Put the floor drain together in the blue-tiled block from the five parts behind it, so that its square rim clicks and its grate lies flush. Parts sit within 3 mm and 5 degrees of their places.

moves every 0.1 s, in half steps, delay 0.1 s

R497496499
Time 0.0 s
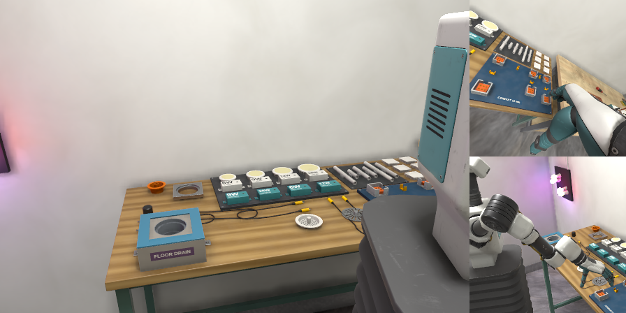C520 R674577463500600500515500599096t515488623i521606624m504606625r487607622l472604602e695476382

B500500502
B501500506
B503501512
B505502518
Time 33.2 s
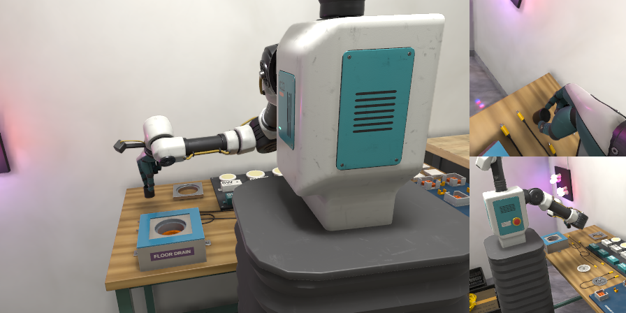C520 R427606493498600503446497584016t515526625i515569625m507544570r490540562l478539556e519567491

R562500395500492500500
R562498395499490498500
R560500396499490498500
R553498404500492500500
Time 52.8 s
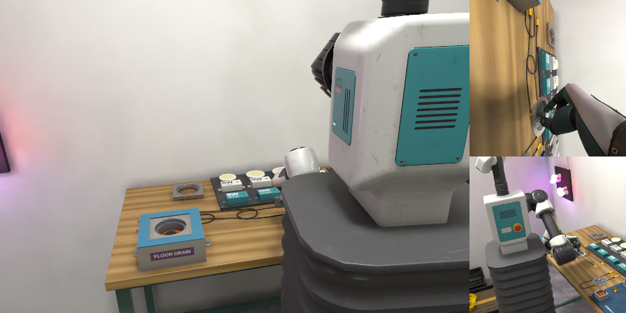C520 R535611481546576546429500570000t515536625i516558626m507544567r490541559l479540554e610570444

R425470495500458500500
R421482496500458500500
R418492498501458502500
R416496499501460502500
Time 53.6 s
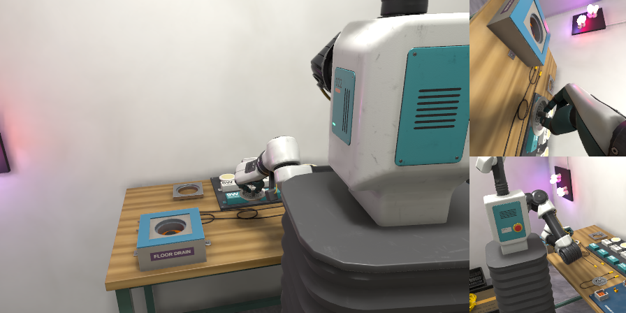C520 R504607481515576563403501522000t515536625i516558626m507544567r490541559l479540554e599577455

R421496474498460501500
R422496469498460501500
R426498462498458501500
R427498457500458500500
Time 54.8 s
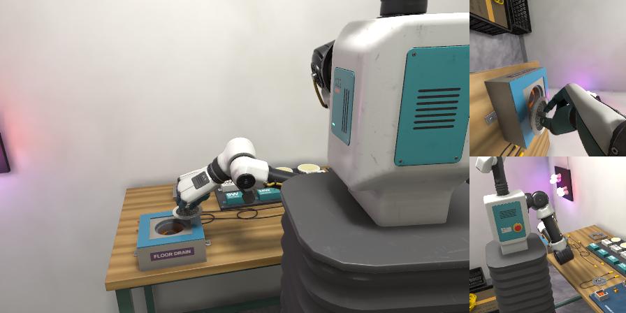C520 R459609460464576553417500444000t515536625i516558626m507544567r490541559l479540554e572592451

R450518483500472500500
R465512489498480501500
R478506493498488501500
R488502495
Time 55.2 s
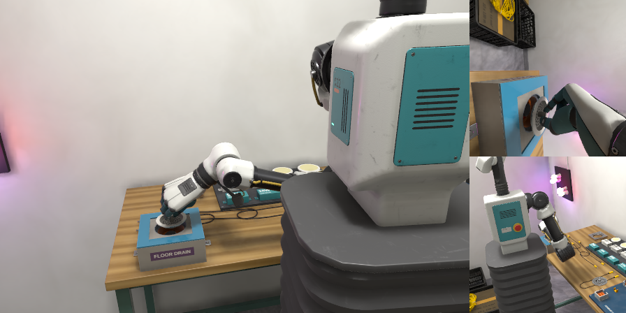C520 R449613457455576546429500430000t515536625i516558626m507544567r490541559l479540554e564592455

R495500496500498500500
hold
hold
hold
hold
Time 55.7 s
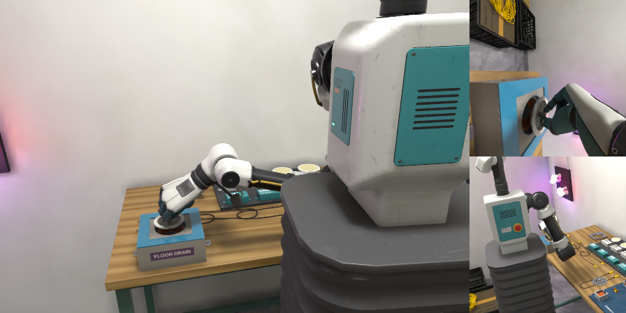C520 R448613457454577545430500429000t515536625i516558626m507544567r490541559l479540554e562592455

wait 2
R501504497
R502512499
R502520499
R502524499
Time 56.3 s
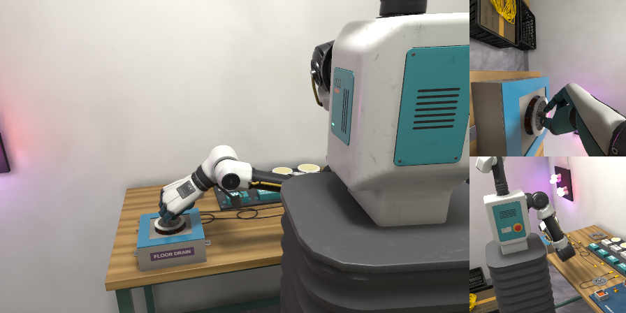C520 R449615457454577545430500429000t515536625i516558626m507544567r490541559l479540554e563592455

R501524497
R501520497
R499514498
R499508498
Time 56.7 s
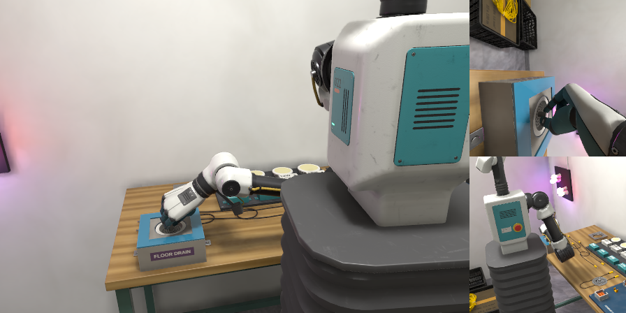C520 R449620457454577545430500429000t515536625i516558626m507544567r490541559l479540554e564593454

hold
hold
hold
Rt501504499i501496499
Rt501500500i500499500
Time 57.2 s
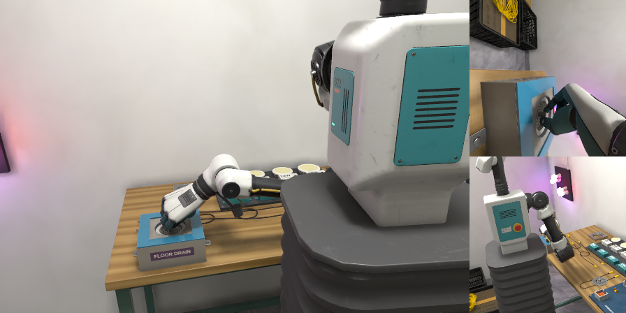C520 R449620457454577545430500429000t515536625i516558626m507544567r490541559l479540554e564593453

Rt500498500i500502500
Rt499496500i499504500
Rt499495499i499506499m500500502r500500502l500500502
Ri500504499m500499503r500500503l500499503
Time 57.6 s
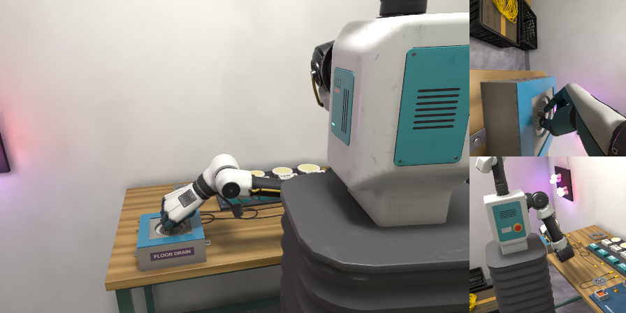C520 R449620457454577545430500429005t515533625i515561626m507544567r490541559l479540554e564593453

Rt500498500i500502500m500498504r500500504l501498503
Rm500499504r499501503l501499503
Rm500500502r500500502l500500502
Rt500501500m500500502r500500502l500500502
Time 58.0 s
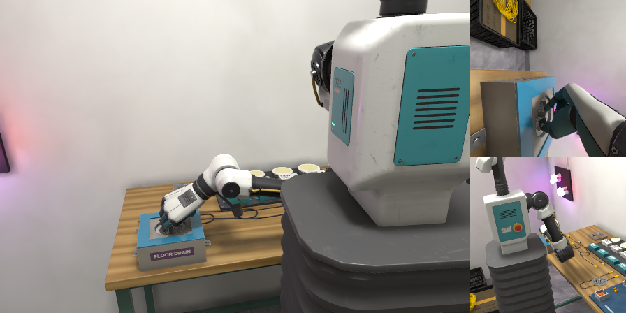C520 R449620457454577545430500429009t515530625i515564626m507542571r490541563l479539557e564593453

Rm500501502
Rr500500502l500500501
Rr500499501
hold
R499490498
R499480498
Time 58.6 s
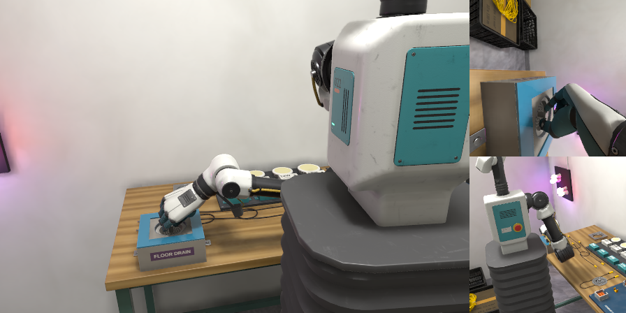C520 R449620457454577545430500429008t515530625i515564626m507543574r490540566l478539559e564593453

R499464498
R499454498
R499454498
R498464496
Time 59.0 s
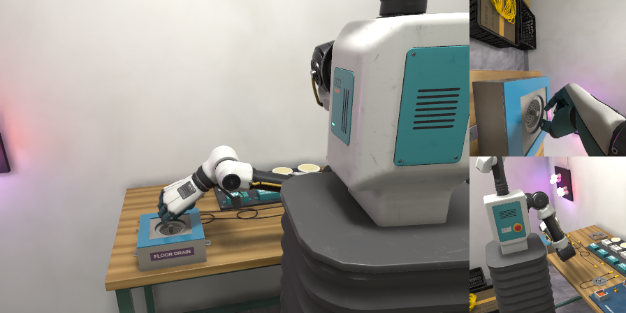C520 R449614457454576545430500429008t515530625i515564626m507543574r490540566l478539559e563592455

R498478496
R499486498
hold
hold
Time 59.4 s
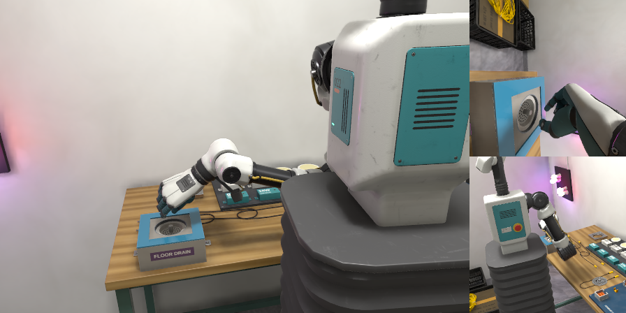C520 R449610457454577545430500429008t515530625i515564626m507543574r490540566l478539559e562592457

hold
Rt500498500i499503500m499500501
Rt500483502i499519500m499503511r499500506l501500502
Rt500459498i501544494m497527535r498510529l501499515
Rt500444487i501556484m497565538r496544548l497521541
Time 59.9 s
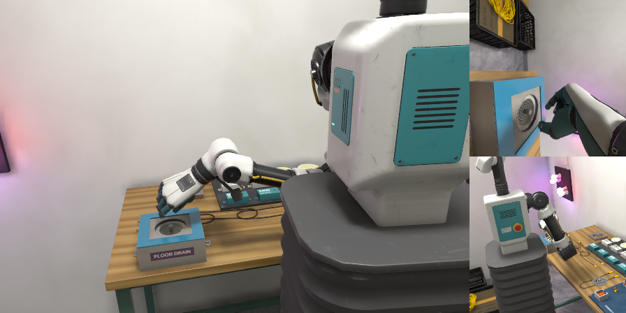C520 R449610457454577545430500429023t515521626i515575626m506544581r490539569l479539561e562592458

Rt499451481i505542484m497579521r497583534l490561539
Rt498471484i505522489m500558502r499574512l490584508
Rt500489491i505511493r501549491l492563487
Rt501496496m501511495r501519491l498531480
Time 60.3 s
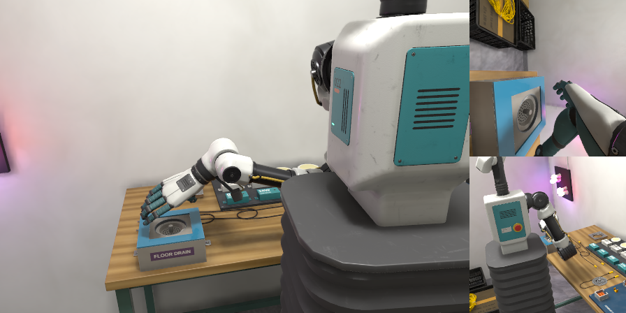C520 R449610457454577545430500429096t514466609i520625610m503623612r487618611l470608598e562592458

Ri501503497r500509495l501509491
R498496501498502501500t501507506i500487510m500490509r500490509l504493507
R498496510496508502500t500512509i500488510m500489509r500488510
R497494524494516501500t500511508i500488509m500488509r500487510l502489510
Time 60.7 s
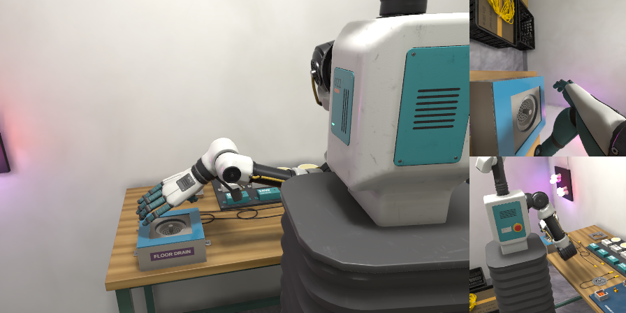C520 R449610458454577545429499429096t515467610i521624613m504624614r487625610l471619591e562592458

R496492540490526503500t500509506i500494504
R496490552487534505500i500495503m500496503r500496502
R497490558485538506500t500504502i500497502
R497490558485538506500t500499500i500499500m501500500
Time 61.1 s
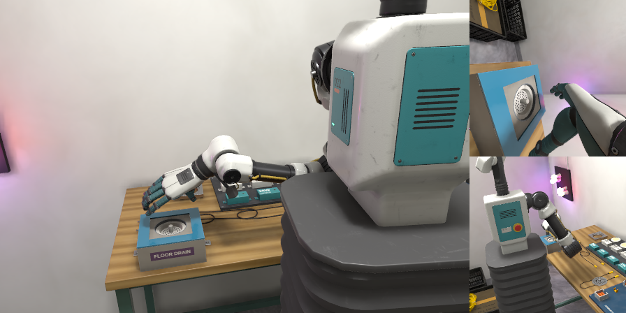C520 R449609466461579547417493444096t515478618i521614619m504615620r487615617l473608599e563588465

R495490559487538505500t500497498i500497502m500498501
R495490559487540505500t500498499i500500501m500499500
R495492559487540505500t500501500i500501500m500499500
R495492559485540506500t500506502i500498500m500499500
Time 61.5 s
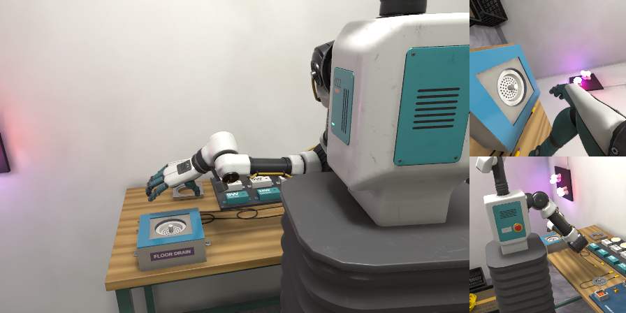C520 R448607478471583548406485468096t515477617i521613621m504614621r488614617l473608600e562583475

R496492561485538506500t501502501i500500499m500500501l499502499
R496492561485538506500t500501501
R496494561485538506500
R495496559485540506500l500502498
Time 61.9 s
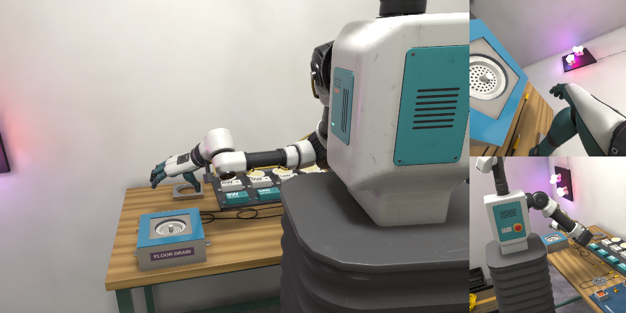C520 R448607491480587545402480495096t516480619i521613620m504614621r488614617l472610599e560577484

R495496559487540505500
R495496559487538505500l500502498
R496496561487538505500
R496498561485538506500l499503498
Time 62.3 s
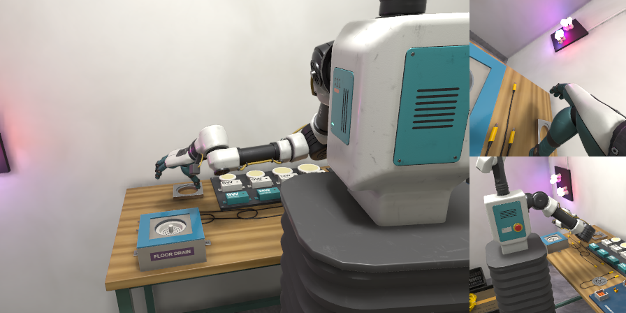C520 R447606503488591540405477523096t515480619i521613620m504614621r488614617l473609599e556572489

R498502560485540506500
R498506560485540506500l499503498
R496508556487538505500l500501499
R496512556486538503500
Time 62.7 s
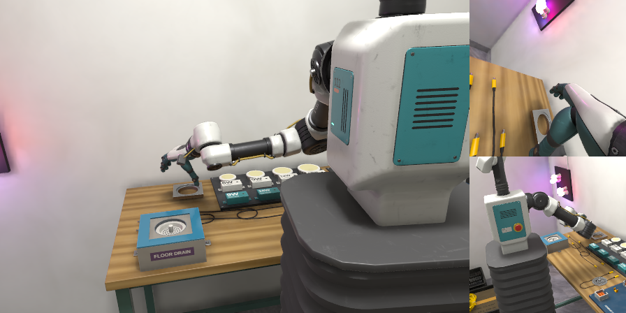C520 R447608515494594533416478550096t515480619i521613620m504614621r488614617l472612597e552569492

R498516556486538503500
R499520555485538506500
R499522555485538506500
R499524553485538506500
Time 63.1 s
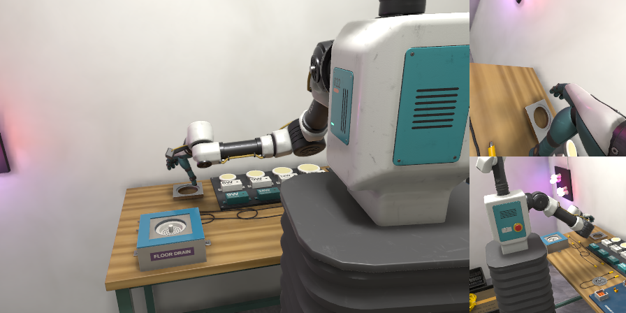C520 R447612526499597523432482571096t515480619i521613620m504614621r488614617l472611597e546570491

R498528551487538505500
R498530551487538505500
R499532550487540505500
R499530550487538505500
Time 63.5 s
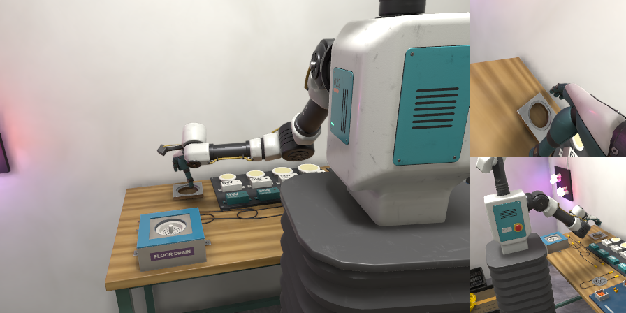C520 R447618536500599513454488588096t515480619i521613620m504614621r488614617l472611597e538572488

R500532547487538505500
R501530540488534507500
R501528524491528505500
R501520511495520503500
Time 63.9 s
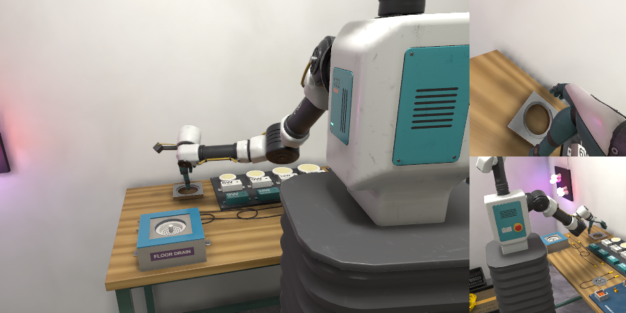C520 R446625545499600504477496597096t515480619i521613620m504614621r488614617l472611597e528573484

R501510502496512502500
R501504497
hold
hold
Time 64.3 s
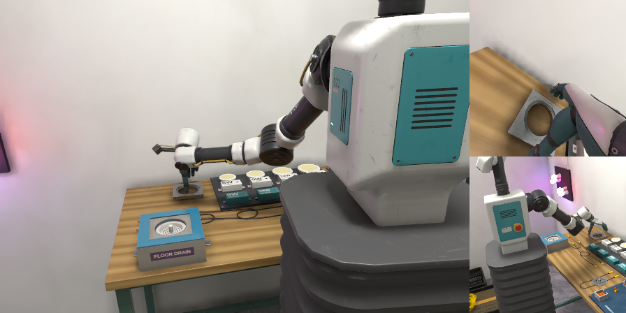C520 R446628545498600501484498599096t515480619i521613620m504614621r488614617l472611597e524573482

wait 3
R504494498
hold
R504494498
hold
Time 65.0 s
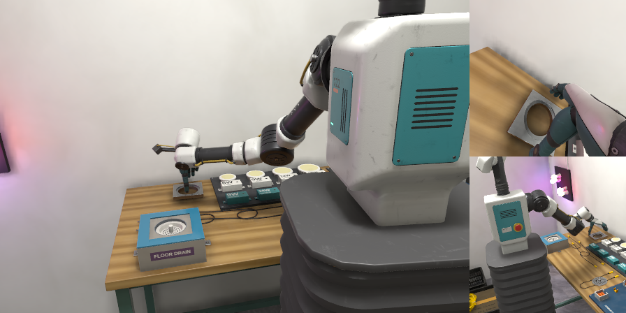C520 R446628545498600502484498599096t515480619i521613620m504614621r488614617l472611597e524573482

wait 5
R501506497
R501518497
R501528497
R499528498500502500500
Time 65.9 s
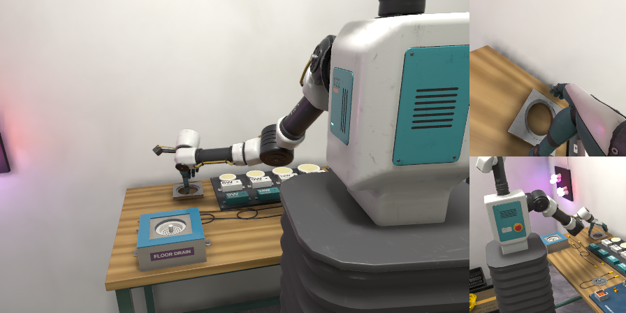C520 R447630545498600501484498599096t515480619i521613620m504614621r488614617l472611597e524573482

R499520498
R501510497
R504502498
hold
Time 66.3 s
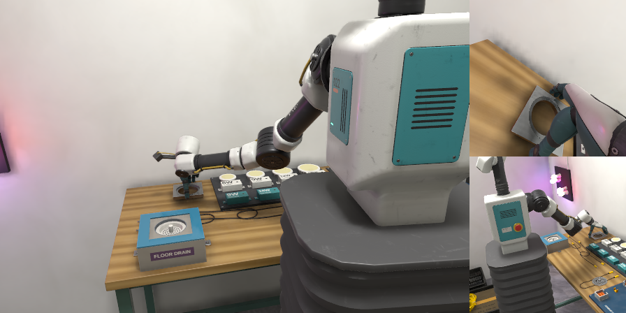C520 R446634545498600501485498599096t515480619i521613620m504614621r488614617l472611597e521574479

hold
hold
Rt500505503i500497503m500494503r500496503l500495504
hold
Rt500506503i500494504m500494503r500495503
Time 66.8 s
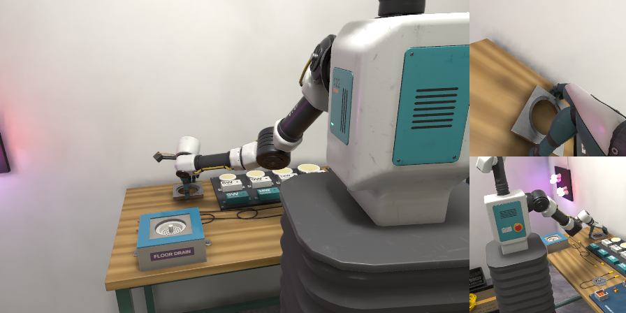C520 R446635545498600501485498599096t515481620i521613620m504613622r488614618l472611598e521574479

Rt500505503i500491504m500495502r500494502l500494504
R501496497t500503501i500495502m500499500r500492502
Rt500508502i500495502m500499500
Rt500514504i500495502m500499500r500498501l500498501
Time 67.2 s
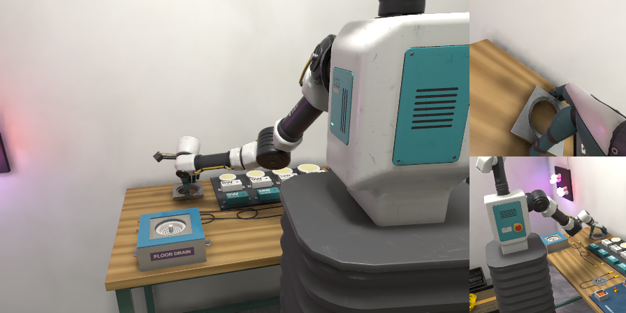C520 R446634545498600502485498599096t515483621i521608623m504607625r488607621l472603603e521574479

Rt500517504i500495502m500498500
hold
Rt499513503i500493502m500497500
Rr500499500
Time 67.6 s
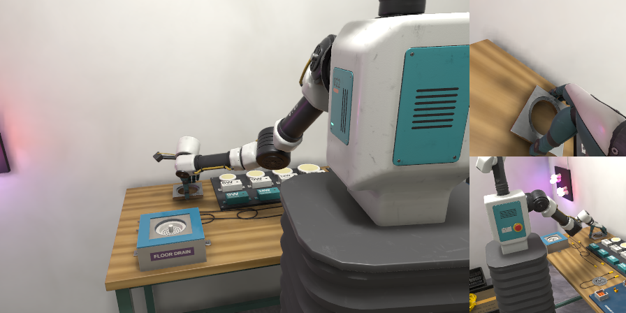C520 R446635545498600502485498599096t516486622i521609623m504608624r487607621l472601604e521574479

Rm500496501
hold
hold
R501486497
R501472497500498500500
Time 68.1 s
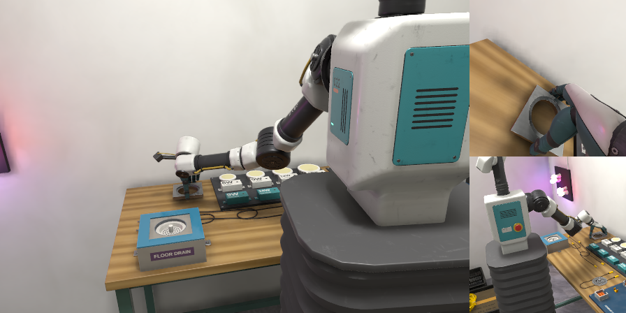C520 R446635545498600501485498599096t515486622i521609623m504608624r487608621l472601604e521574479

R502454490500494500500
R503440480500488500500
R502438461500478500500
R501438445500468500500
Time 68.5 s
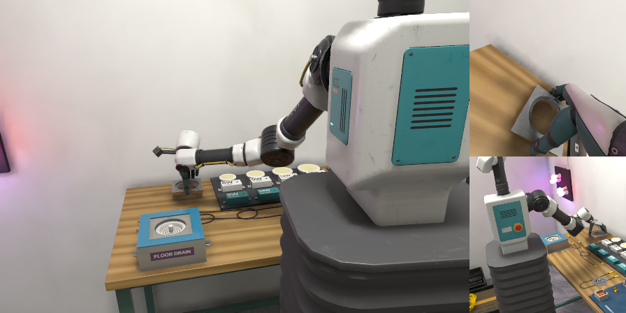C520 R446628544498600501481499598096t515486622i521609623m504608624r487608621l472601604e526573483

R501442434500460500500
R502442431500458500500
R503446428500458500500
R503452428498458501500
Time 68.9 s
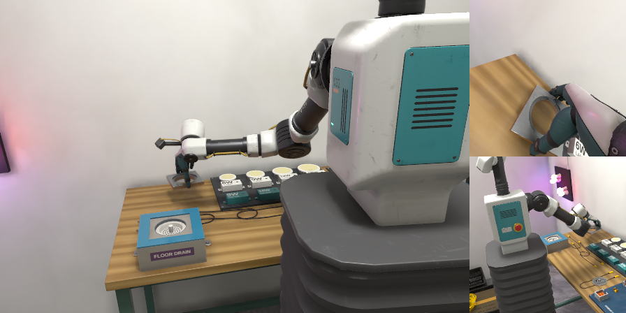C520 R447617533498600501458498591096t515486622i521609623m504608624r487608621l472601604e538570490

R502458427498458501500
R501464425498458501500
R501470420499458498500
R502476418499460498500
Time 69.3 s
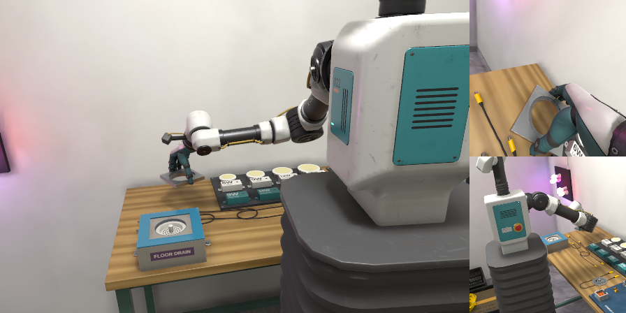C520 R447609519497600501435498576096t515486622i521609623m504608624r487608621l472601604e546561498

R501482416500460500500
R501490416498460501500
R500496414498458501500
R502498413500458500500
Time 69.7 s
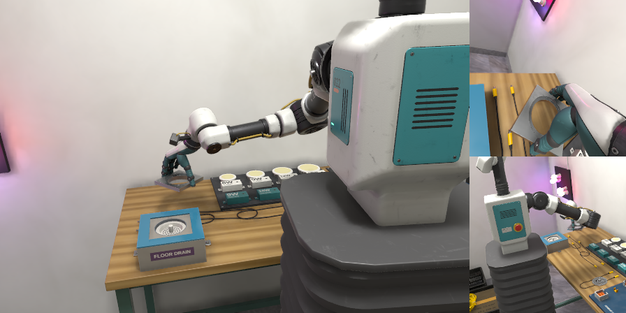C520 R448606503498600500417498556096t515486622i521609623m504608624r487608621l472601604e550557501

R501502411500458500500
R500504414500460500500
R500506414497460499500t498511503i500494503m500495501r501498501
R500508414498460501500
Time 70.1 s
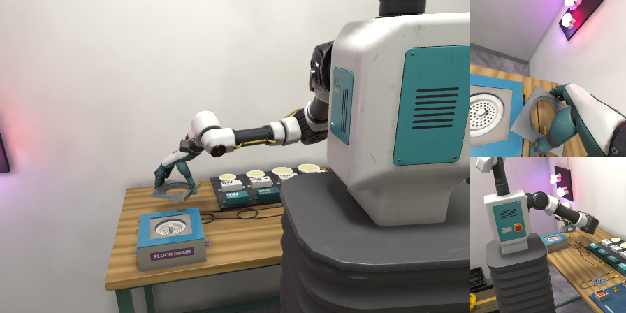C520 R448607486498600499405498530096t515486622i521609623m504608624r487608621l472601604e552564496

R500512414500458500500
R501516416500460500500
R501516420500462500500
R502514427500464500500
